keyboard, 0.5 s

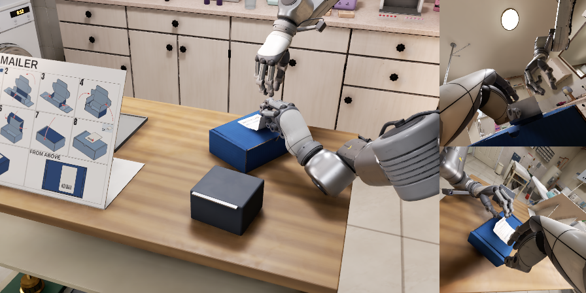R 150 478 1118, 0 100 0, -63 0 -77, 24, tips 15 31 134, 26 71 135, 7 71 135, -11 44 72. L 129 501 990, -52 29 80, 28 95 -16, 18, tips 16 -33 134, 26 -67 136, 6 -68 135, -11 -43 71. Base. Camera 1410, 1 51 86, 100 -1 0

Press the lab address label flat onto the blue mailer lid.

R> d6 f7 s3 L> r1 x1 thumb 0 0 -1
